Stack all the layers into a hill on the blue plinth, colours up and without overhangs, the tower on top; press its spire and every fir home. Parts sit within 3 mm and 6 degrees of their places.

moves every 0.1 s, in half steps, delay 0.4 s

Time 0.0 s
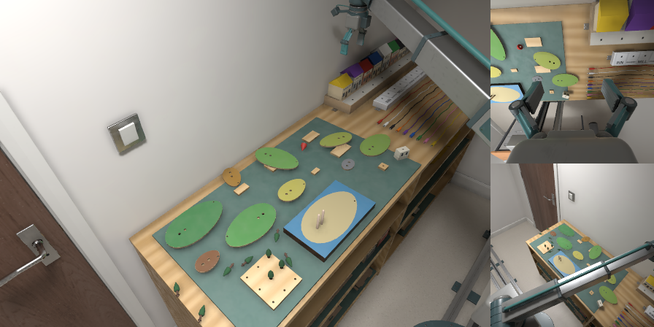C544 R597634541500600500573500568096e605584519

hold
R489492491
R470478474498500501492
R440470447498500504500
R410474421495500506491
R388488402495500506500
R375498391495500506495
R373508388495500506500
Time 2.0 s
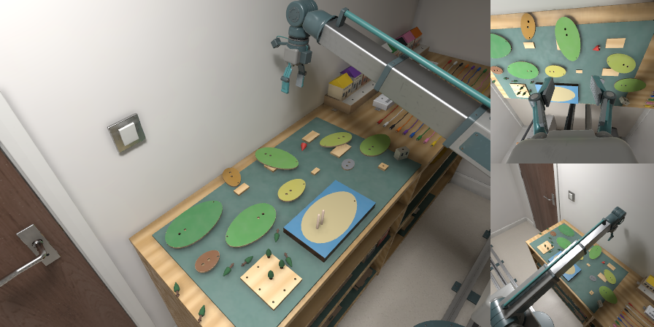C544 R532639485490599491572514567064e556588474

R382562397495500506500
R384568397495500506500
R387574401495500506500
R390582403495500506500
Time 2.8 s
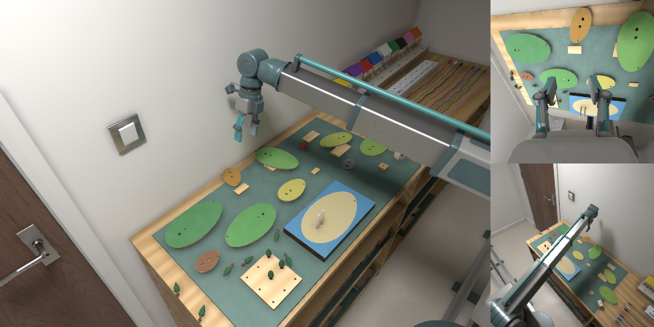C544 R491659450484597485572522566055e523606446

R427636436
R446636452497500502500
R466628468
R484594484
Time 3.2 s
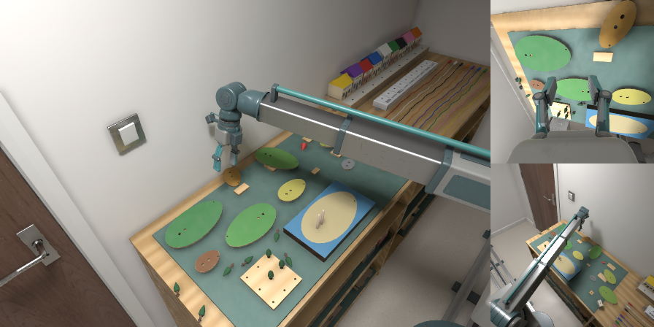C544 R474676435481597483571526566055e508621434

R496554493
R499520498
hold
hold
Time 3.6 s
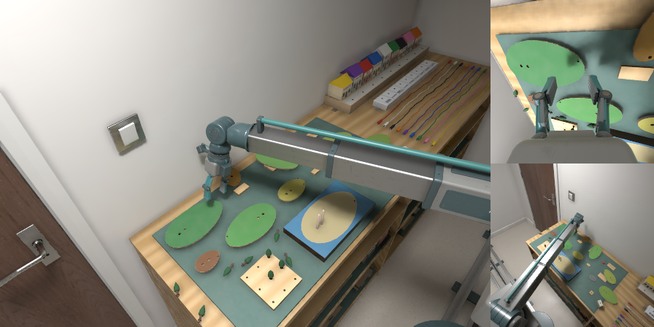C544 R465701427480596481571528565055e498645426

R497514499
R494530499
R492540496501498502500
R491538494
R488524489
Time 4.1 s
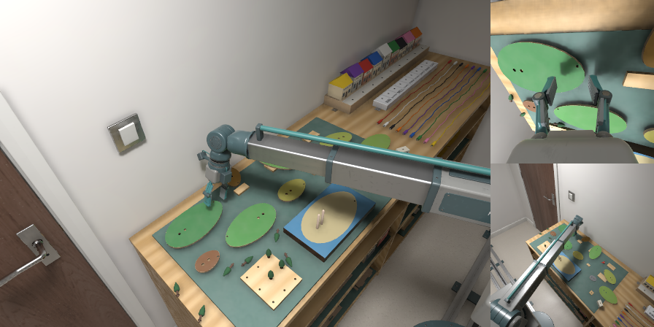C544 R465703427480596481571528565055e498648426

R484512487
R482502484
R480502482
R480502482500500500500
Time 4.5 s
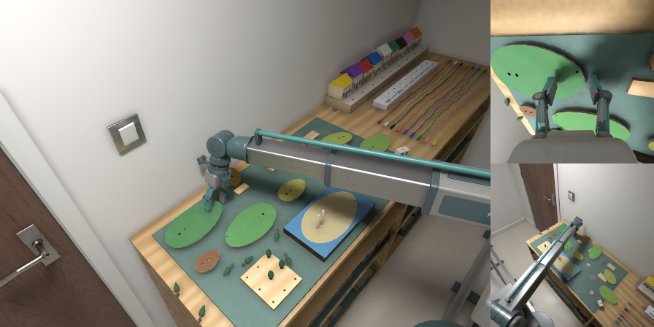C544 R463709426479596481570528566055e497653425

R480502482
R479502480
R479500480498500501500
R485498486490500510500
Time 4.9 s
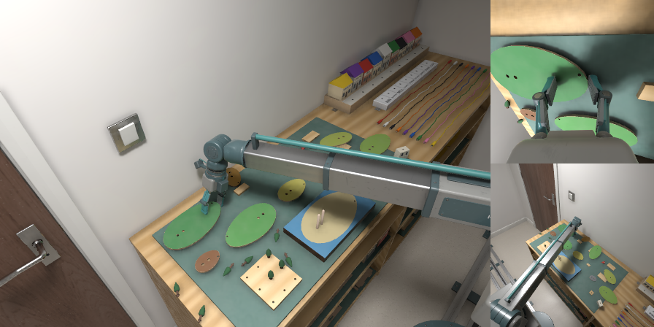C544 R461710424480596481570528566055e495653423

R491494494480500521500
R501490502471500532500
R502488503464500539500
R506488505460500541500
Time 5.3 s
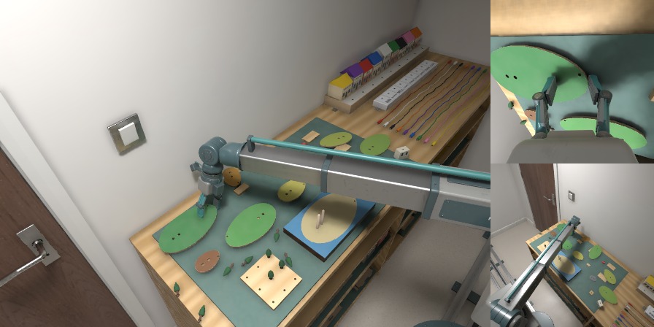C544 R457710420480596481570528566055e491653420

R507490507460500541500
R508490509460500541500
R507492507460500541500
R507494507462500540500
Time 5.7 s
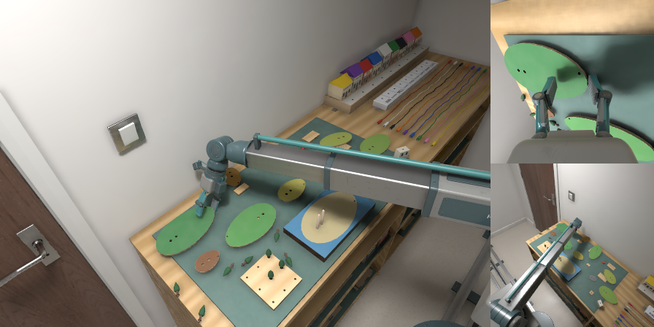C544 R457708420466589468564546561055e498656426

R504494507464500539500
R497496499473500531500
R493498493482500520500
R492500491
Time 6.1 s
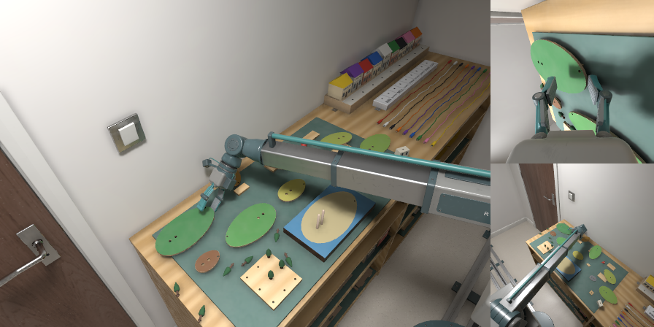C544 R458706421447568450549573547055e509664437

hold
hold
hold
R500496500493500507494
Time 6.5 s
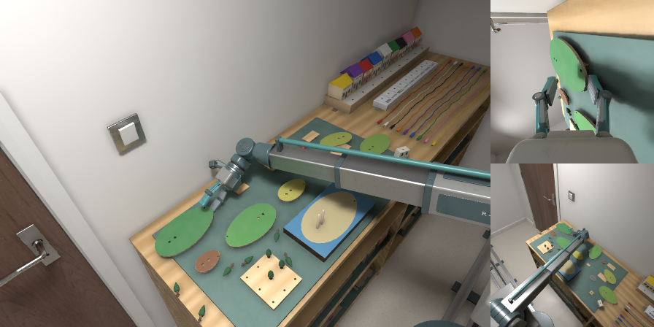C544 R458706421436548440534588533055e515674442

R501492502486500515477
R504492507482500520500
R508494509480500521462
R508498509482500520500
R506500505484500518500
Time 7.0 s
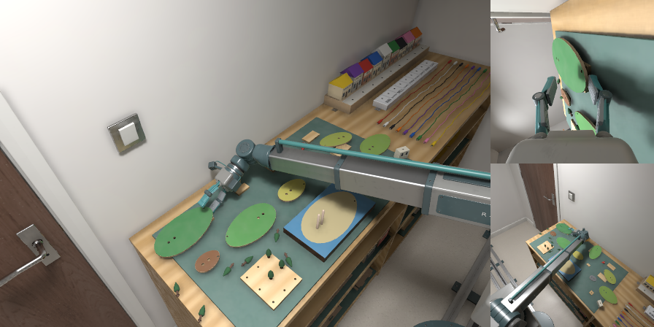C544 R458705421434543438531590530054e516676442

R505500504487500513500
hold
R501500502
hold
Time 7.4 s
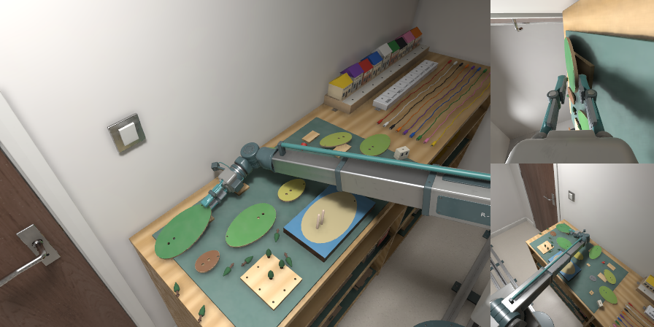C544 R459704422430528434520596520014e519683445

hold
R500500500500500500486
hold
hold
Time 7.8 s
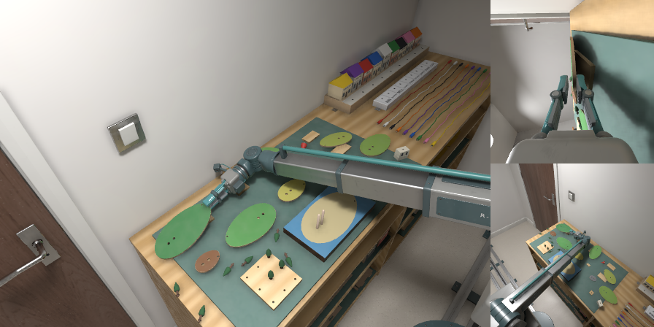C544 R459704422429522433516597516014e519685446

hold
hold
hold
hold
hold
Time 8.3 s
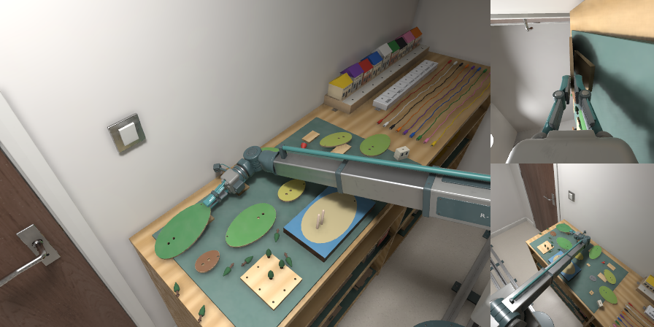C544 R459704422429522433516597516006e519685446

R502474499
R506444498
R532414500498500501500
R564402502497500502500
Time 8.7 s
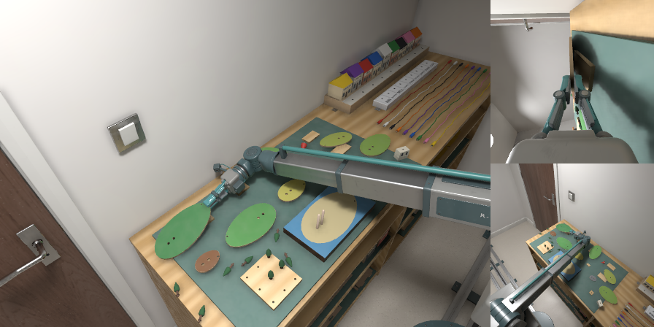C544 R459704422429522433516597516005e519685446

R602412504495500506500
R624428505493500507500
R641448506493500507500
R647460507495500506500
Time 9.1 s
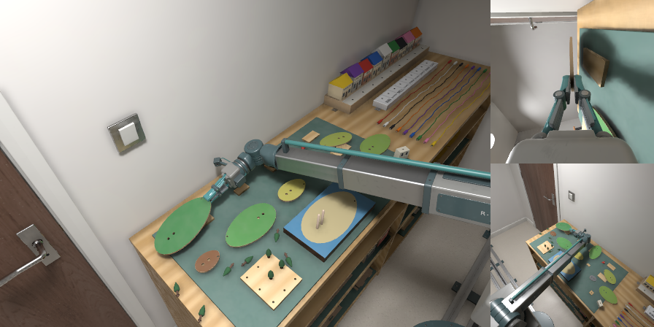C544 R462695422429523433516597516005e521679446

R650470507495500506500
R651476506495500506500
R651482506492500506500
R651486506493500504500
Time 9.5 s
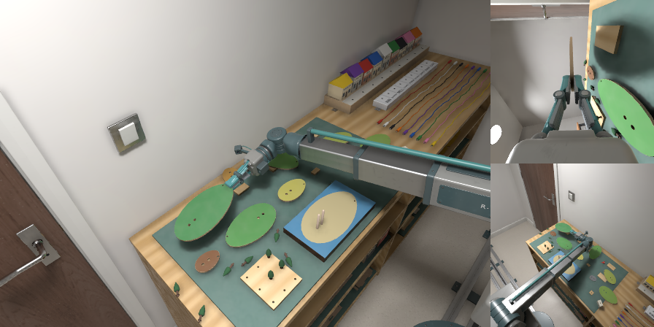C544 R486682423428518433513598512005e546668445

R651490506495500506500
R651494506495500506500
R653500505495500506500
R653504505495500506500
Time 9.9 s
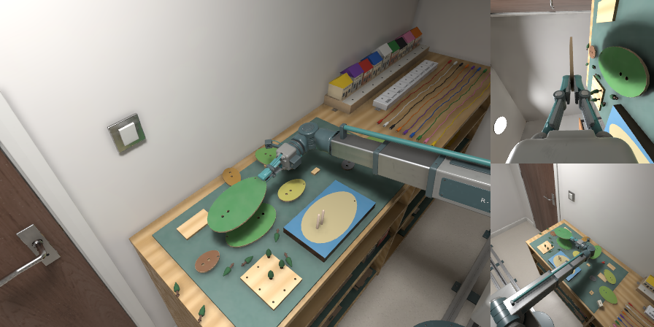C544 R512679424427513433510599509005e570667445

R651508506495500506500
R651514506495498506500
R650522507495498506500
R645530508493498504500
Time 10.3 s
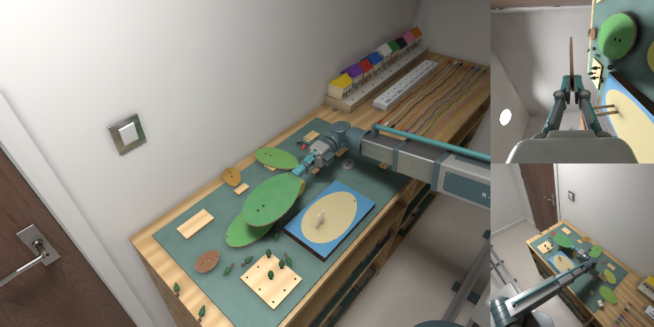C544 R535678425427509433507600506005e588667444

R623542506495500503500
R593548505
R554540502
hold
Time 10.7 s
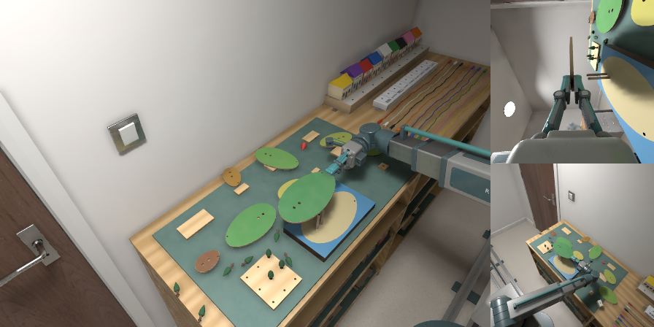C544 R561681426427504432503600503005e612671443

hold
hold
hold
R499506503
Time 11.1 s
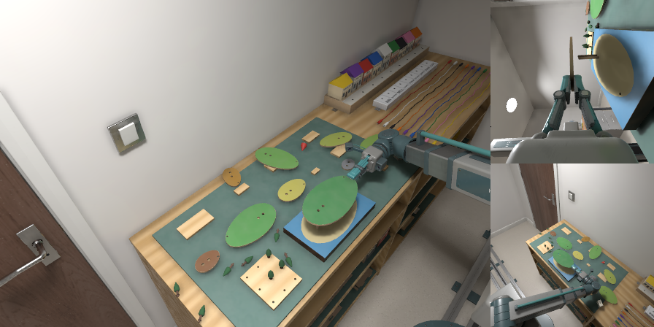C544 R577688426426502432502600501005e627678443

R499510503501498502500
R499516503
R499516503
R500516500
R500516500
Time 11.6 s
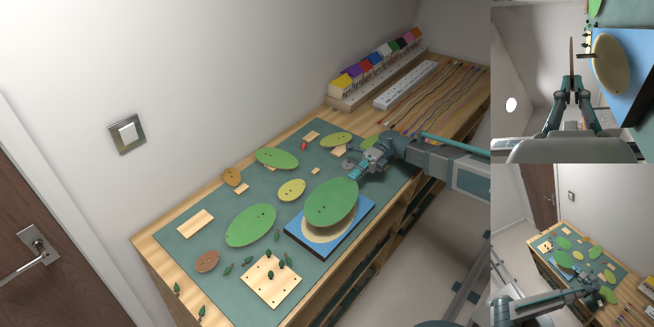C544 R577688427427503432502600502005e627678443

hold
hold
hold
hold
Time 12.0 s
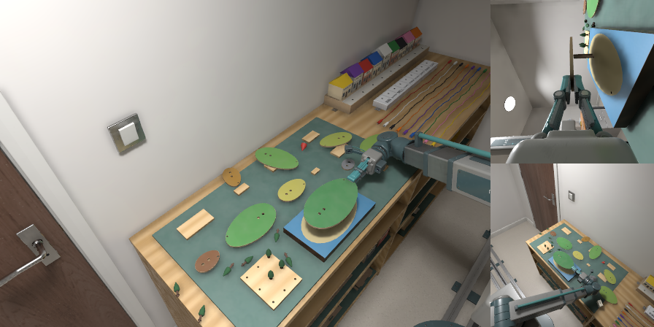C544 R577691427427503432502600502005e627681444

R500514500502500499500
R500530500504500495500
R500542500507500493500
R499542498507500493500
R499530498
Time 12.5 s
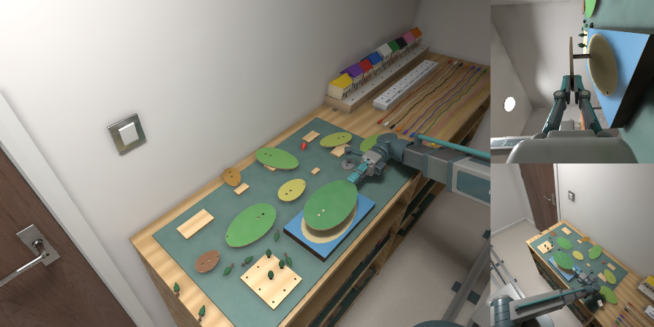C544 R577692427427503432502600502005e627682444

hold
hold
R500500500
hold
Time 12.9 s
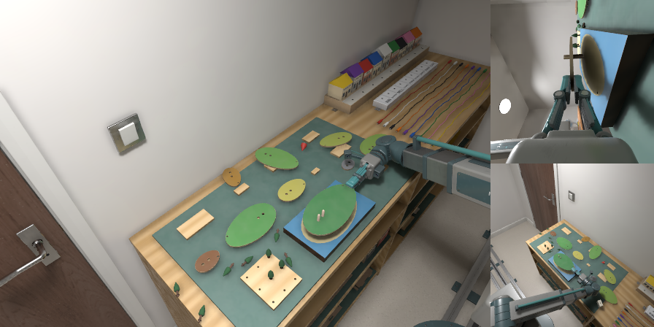C544 R577699427427508432506600506005e627685444

hold
R500500500499500498510
R500500500500500500507
R500500500500500500500
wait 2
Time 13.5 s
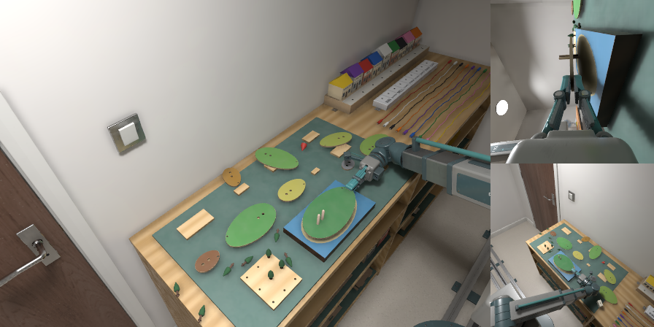C544 R577700427427509432506600507005e627685444

hold
R500498500504500495503
R500494500512500485500
R500494500520500477507
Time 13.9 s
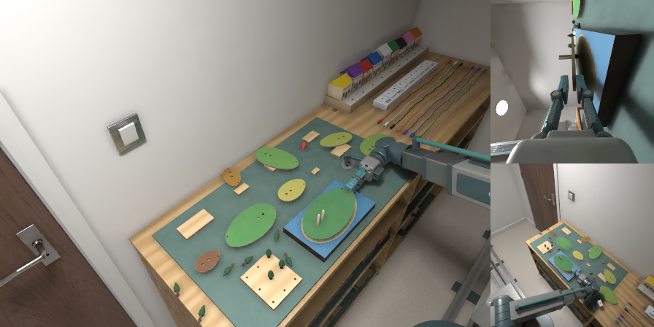C544 R576700427427509432506600507013e627685444

R499500498529500468500
R499506498536500464500
R498510497536500461500
R496510498538500460503
R495510496538502460500
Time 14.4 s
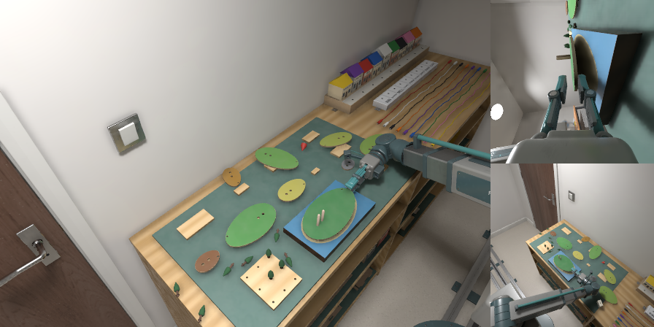C544 R576699427428518433513598512020e626681443

R495510496539502461500
R494510495539500461500
R498510497534500465500
R502508503527500469500
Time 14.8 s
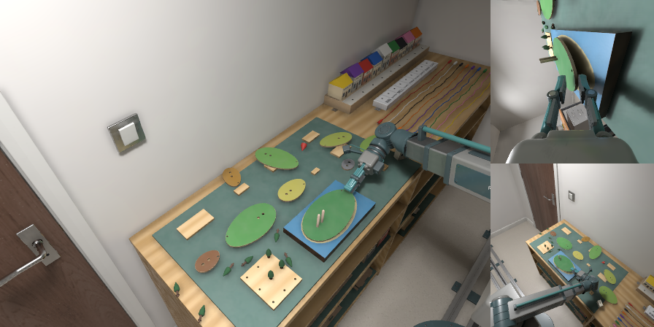C544 R576701426436547439534588532023e623668439

R506504505520500479500
hold
hold
hold
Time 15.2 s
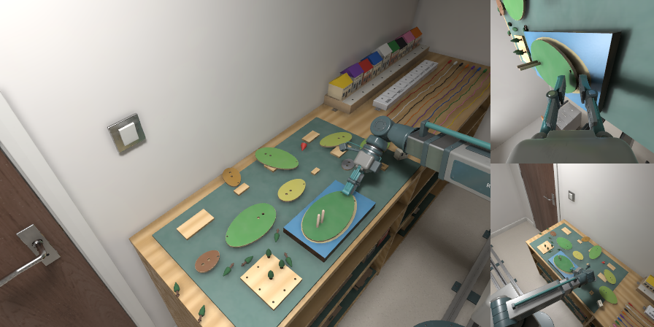C544 R575703426451575455554567551023e615655430

hold
R506478508501500497503
R509460513501500494525
R500454517509498484500
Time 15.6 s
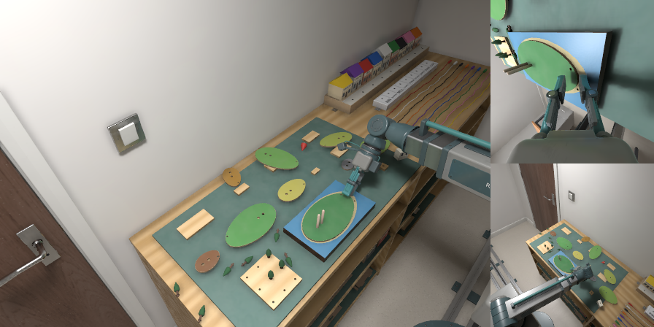C544 R576703426457581460559559555023e614654428

R483468514514494474531
R461488517518492469500
R450506519514494471500
R460512515509496482500
R478508507505498489500
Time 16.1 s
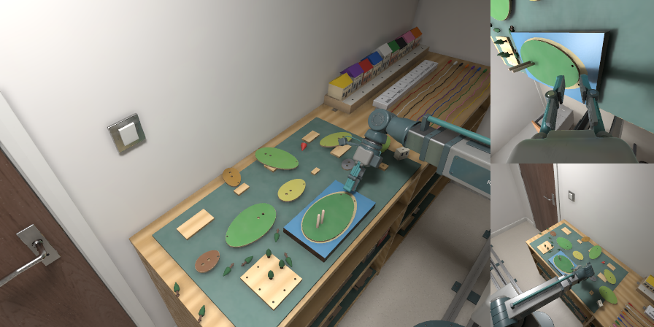C544 R577697429461584461561555557036e610646429

R494502502
hold
hold
hold
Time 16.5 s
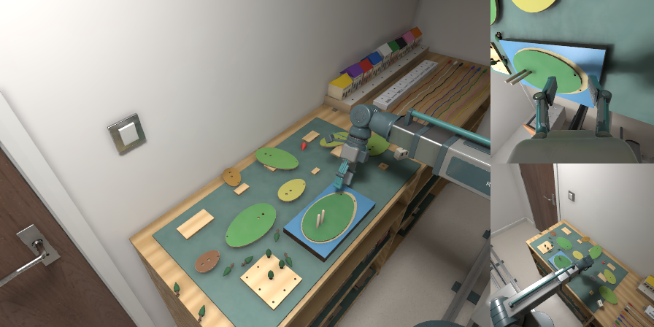C544 R570698431476591467566540563054e598644430

B500506500
B500517500
B500530500
B500541499
